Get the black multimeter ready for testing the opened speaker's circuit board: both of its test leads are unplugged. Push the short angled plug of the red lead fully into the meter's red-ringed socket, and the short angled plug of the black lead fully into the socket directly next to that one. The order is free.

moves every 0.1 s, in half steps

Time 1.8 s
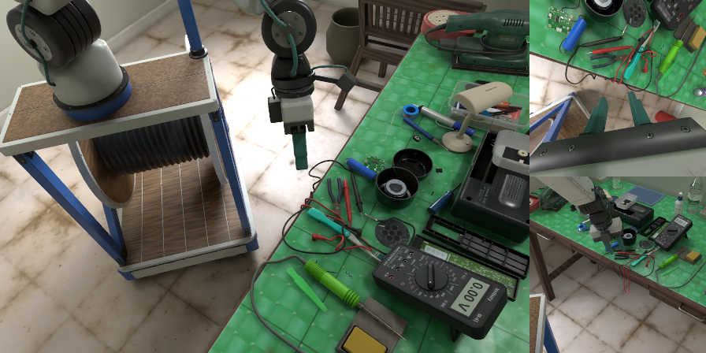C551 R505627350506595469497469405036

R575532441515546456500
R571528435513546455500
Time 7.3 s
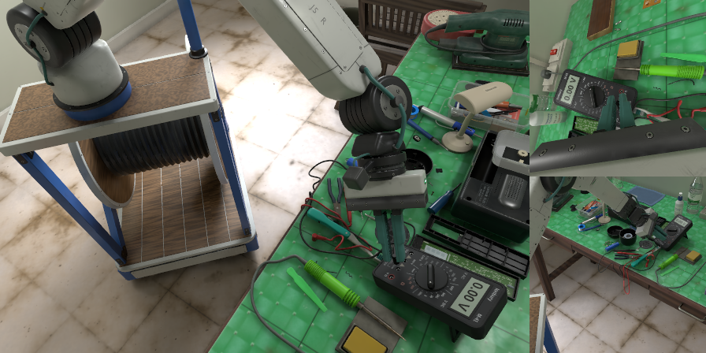C551 R536634305509570429410536524008

R500504491
R499504493
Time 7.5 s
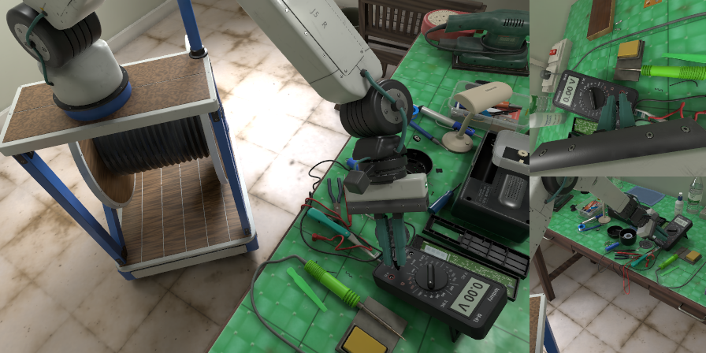C551 R536634304509570429410536524008

R499504493
R500506496
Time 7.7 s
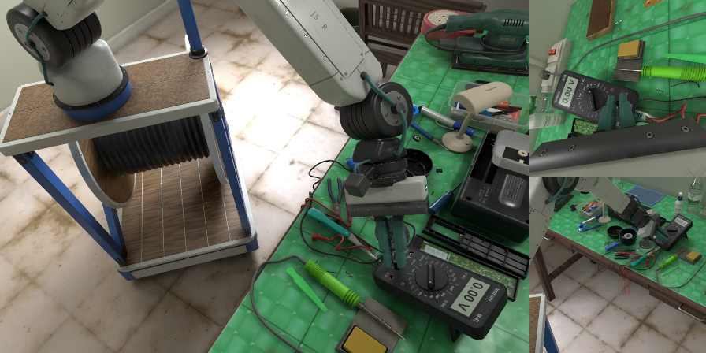C551 R536635304509570429410536524008

R501510498
R500516500
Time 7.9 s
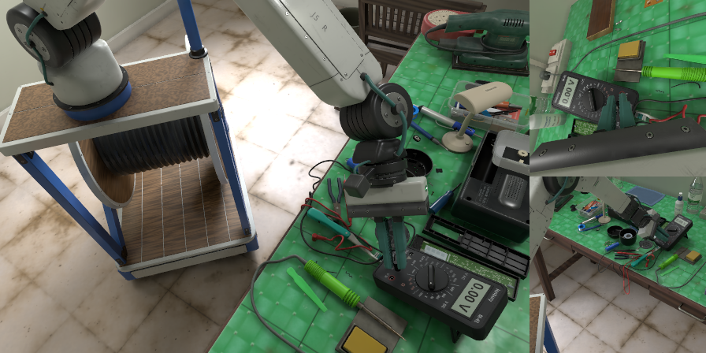C551 R536635304509569429410536524008

R501520498
R501526498
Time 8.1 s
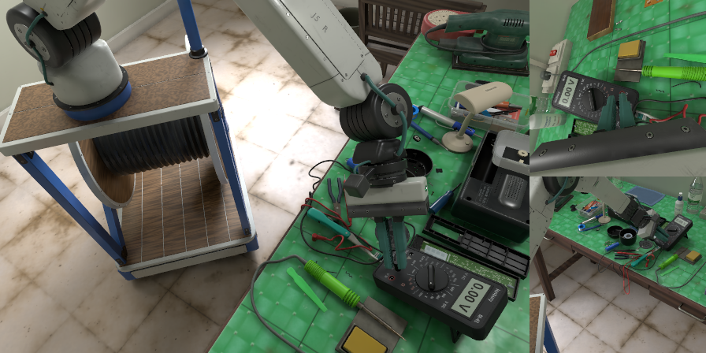C551 R536635304510569428410537524008

R501530498
hold
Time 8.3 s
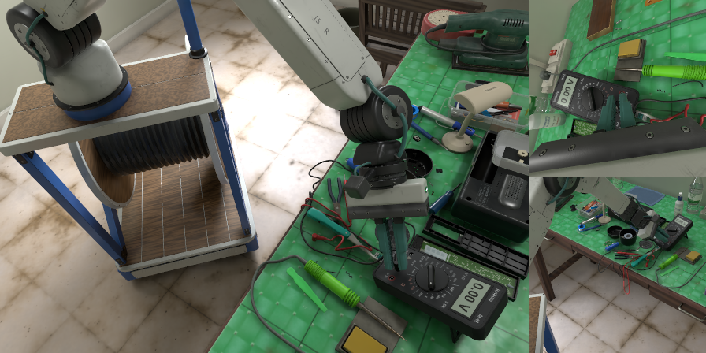C551 R536636303510569428410537523009

hold
hold
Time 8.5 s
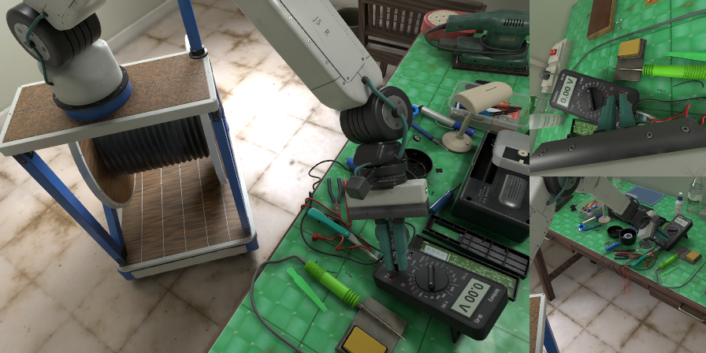C551 R536636303510569428410537523008

R498516499
R498510499
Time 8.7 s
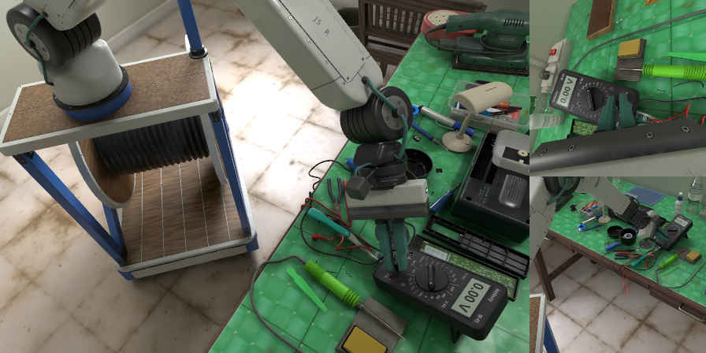C551 R536636303510569428410537523008

R500502500
R499494502
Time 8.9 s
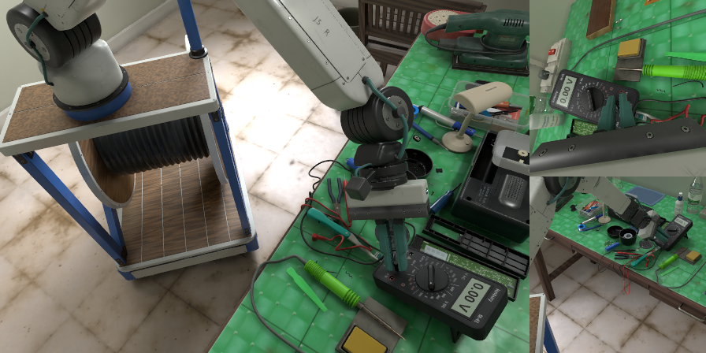C551 R536636303509569429410536524008

R499492502
hold
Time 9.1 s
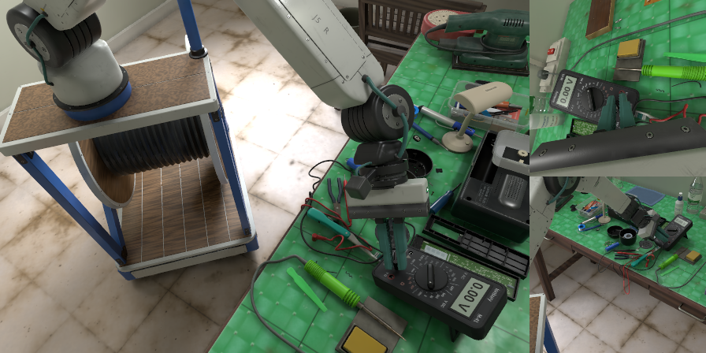C551 R536636304509570429410536524008

hold
hold
R501500498
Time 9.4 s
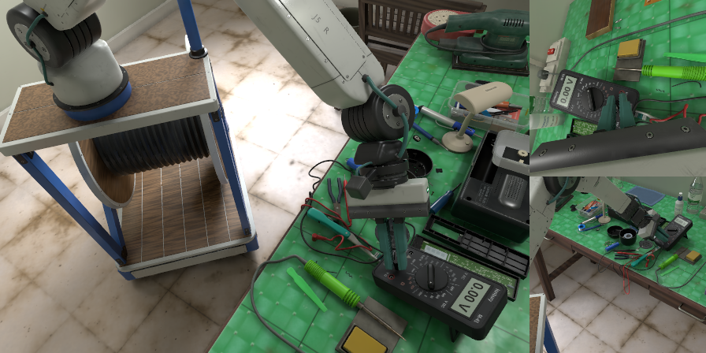C551 R536636303509570429410536524008

R503504499498500499510
R502504501498500499508
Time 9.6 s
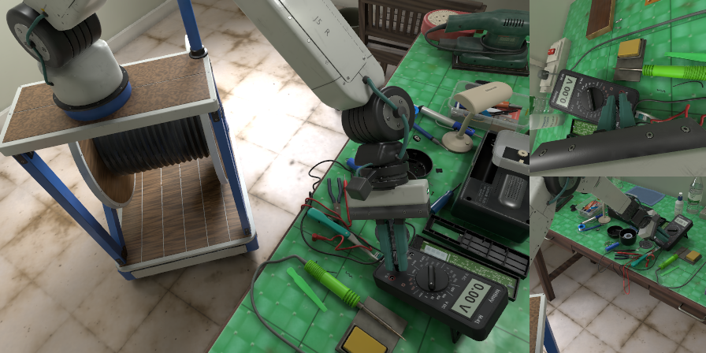C551 R536636303509570429410536524008

hold
hold
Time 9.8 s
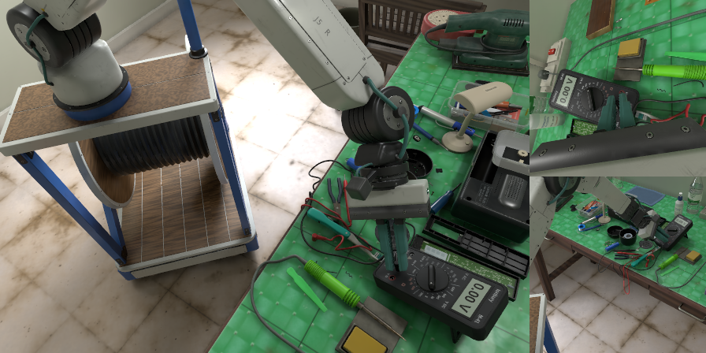C551 R536636303509569429410536524012

hold
hold
R498500499
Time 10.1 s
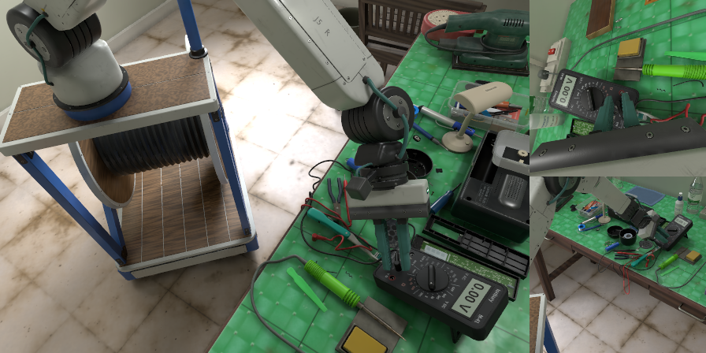C551 R536636303509569429410536524016

hold
R500500500
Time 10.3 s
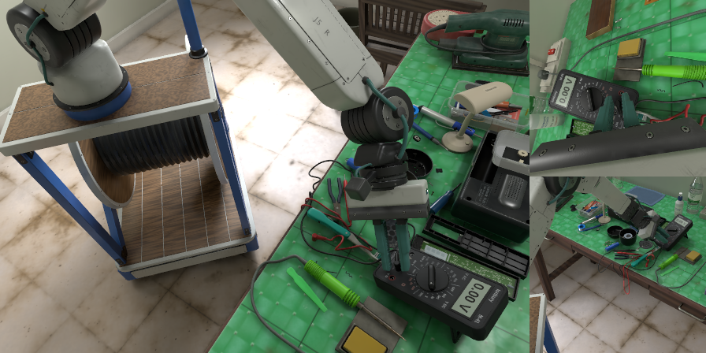C551 R536636303509569429410536524016

hold
hold
R496488505
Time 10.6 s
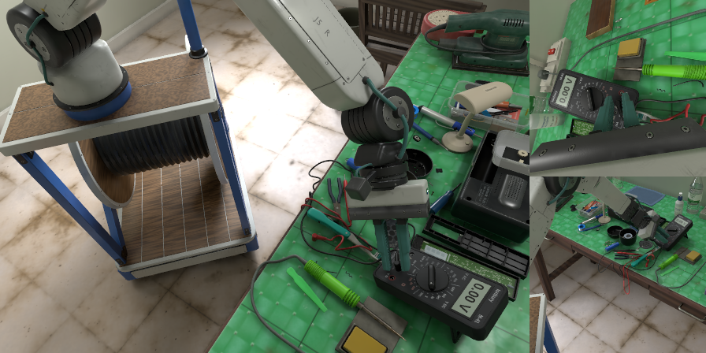C551 R536636303509569429410536524016

R491476509502498501500
R481468517509488509500
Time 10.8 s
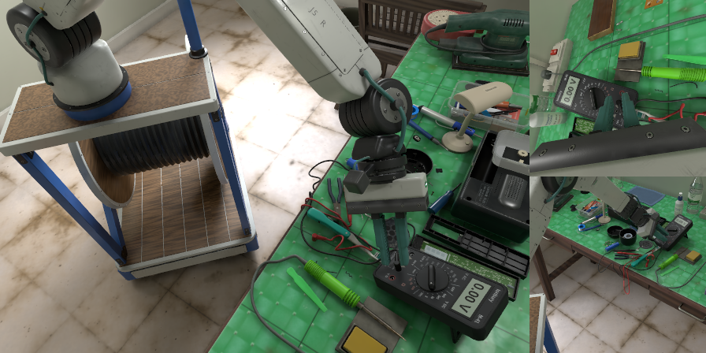C551 R535633305510571430409535522016

R471472524516476521500
R465482527521464526500
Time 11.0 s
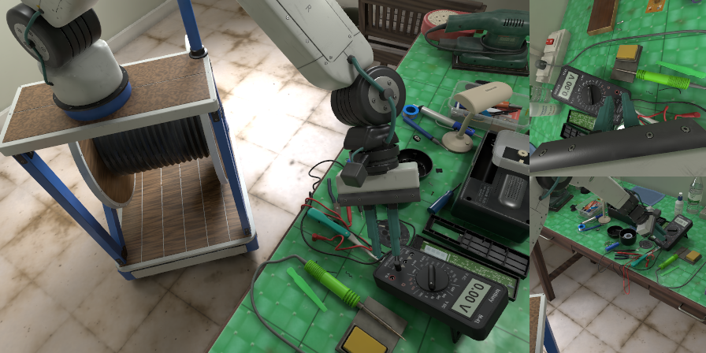C551 R531630308511576436404525514016

R461498530525456527500
R460504527524452525500
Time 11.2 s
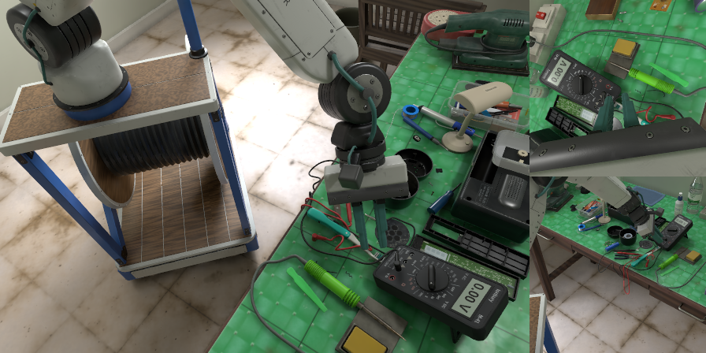C551 R527630311513583446401514498016

R465506526519450520500
R466506524515448514500
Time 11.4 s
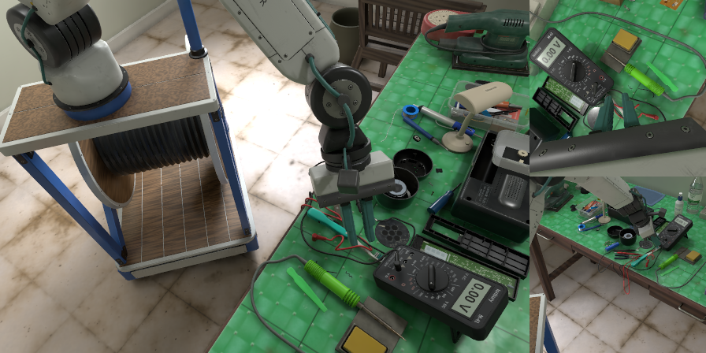C551 R523631314517588455402509480016

R469504523513448511500
R467502522509448509500
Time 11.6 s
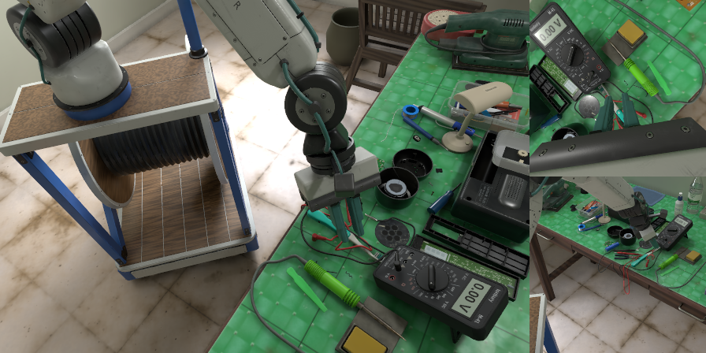C551 R520632317522590463408506461016

R466504524504448506500
R465504523500450504500
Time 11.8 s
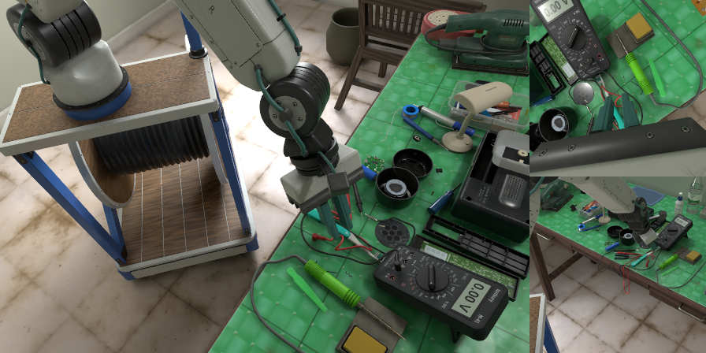C551 R516632319527591468417505444016

R465504523496452503500
R463508522494458504500
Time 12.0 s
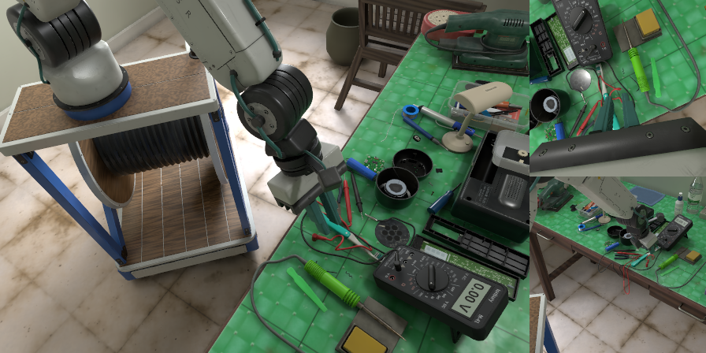C551 R511632322532591472428504430016

R466512519494466504500
R478518514496476503500
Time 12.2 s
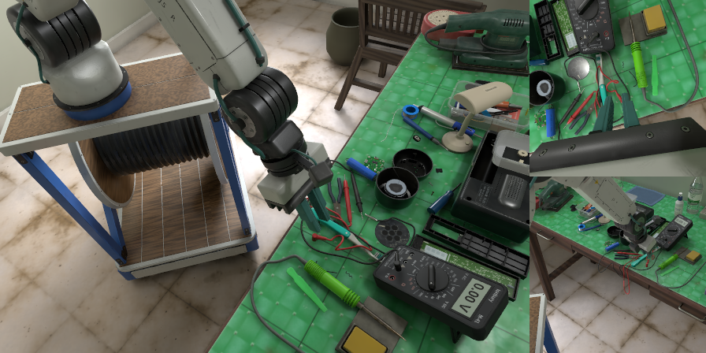C551 R508634324534590474437501422016

R488520506498486504500
R496514503
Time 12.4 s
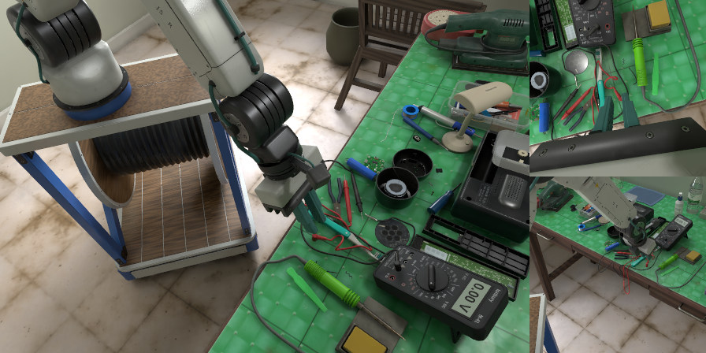C551 R507636324534591475440500420016

hold
hold
hold
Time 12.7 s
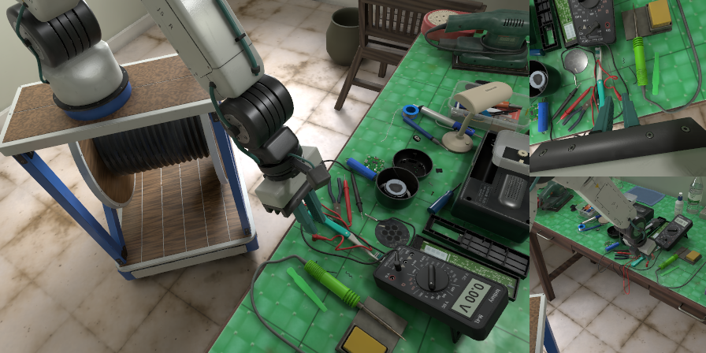C551 R507637324534591475440500420016

R501502498500496500500
R504506497500490500500
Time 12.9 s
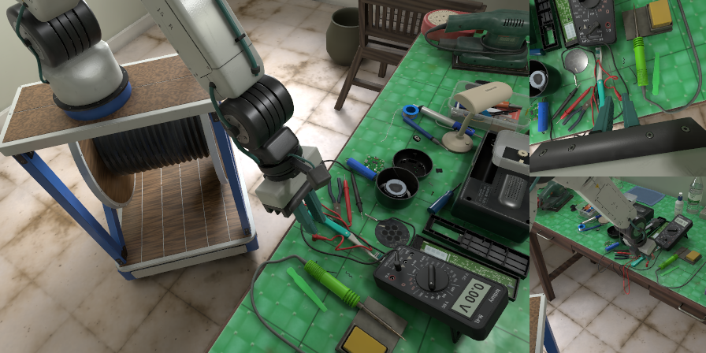C551 R507637324534591475441500419016

R504512497500484500500
R504518497498482499500
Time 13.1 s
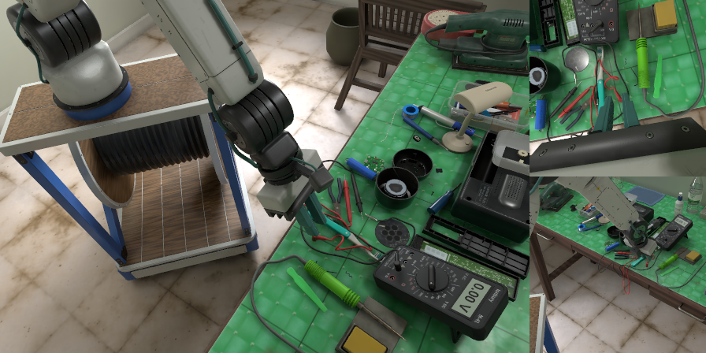C551 R508638324535591478446500416016

R502522496498486499500
R499524497500490500500
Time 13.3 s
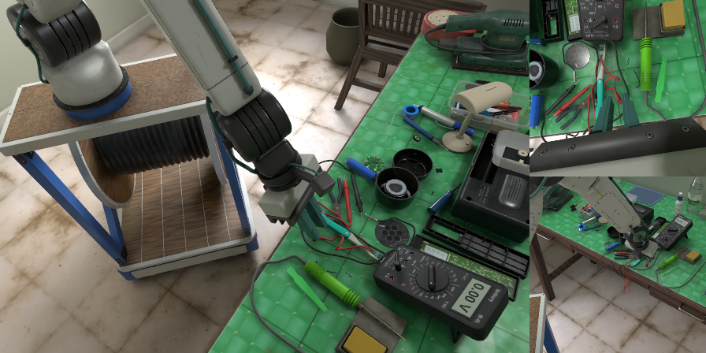C551 R508640324537590479451500413016

R498522499
R500518500
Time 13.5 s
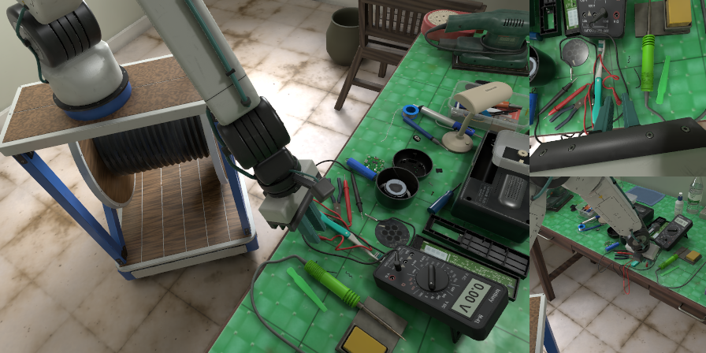C551 R508643323538591480453500412016

R500510500
hold
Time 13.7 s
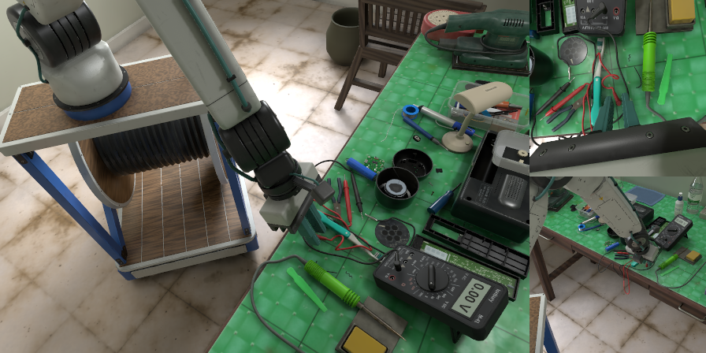C551 R508644323538591480453500412016

hold
R500500500500500500484
hold
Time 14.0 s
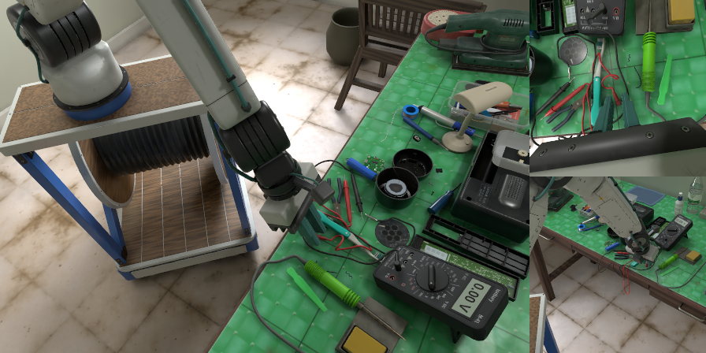C551 R508644323538590480453500412016

hold
hold
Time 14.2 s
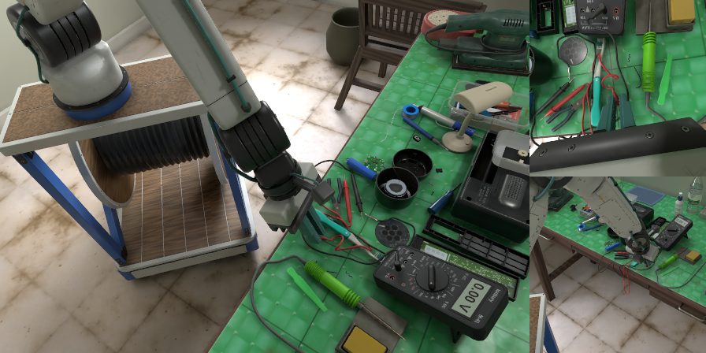C551 R508644323538590480453500412008

hold
hold
R500486500
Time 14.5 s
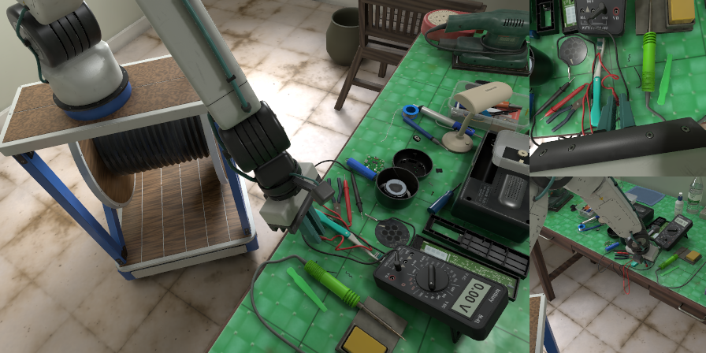C551 R508644323538591480453500412008

R500472500500502500500
R503462499505512498500
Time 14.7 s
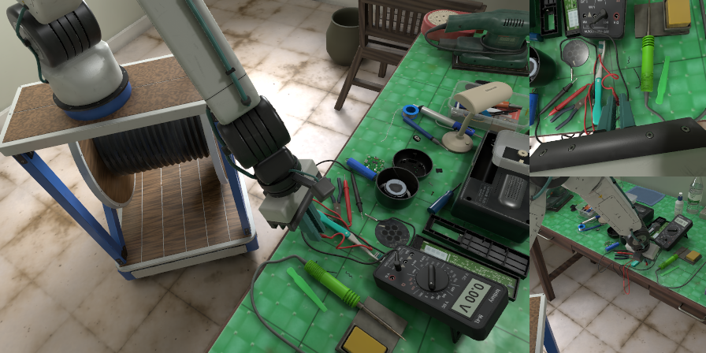C551 R508641323537590480452500412008

R509458495508526497500
R515462487510536498500
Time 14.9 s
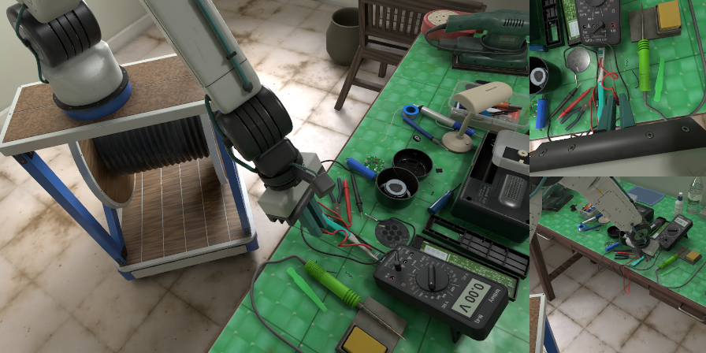C551 R509637323536591479444503417008

R522470482510540498500
R525482481508544497500
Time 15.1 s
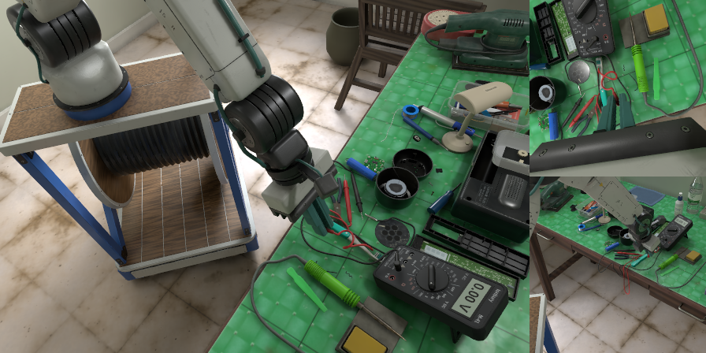C551 R511633321533591477432507427008

R527488482505546498500
R526494479503548499500
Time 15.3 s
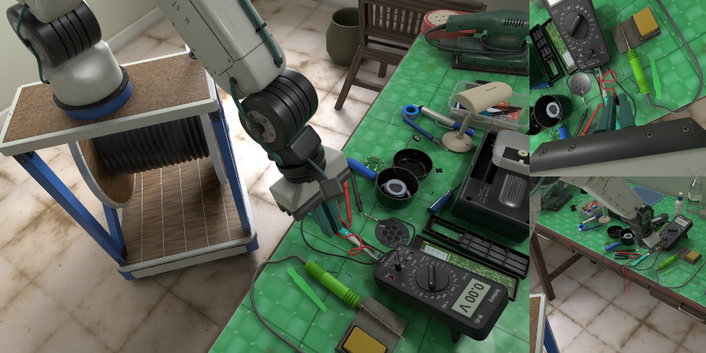C551 R514632319530592474420508440008

R524496478499548497500
R524494478495548496500
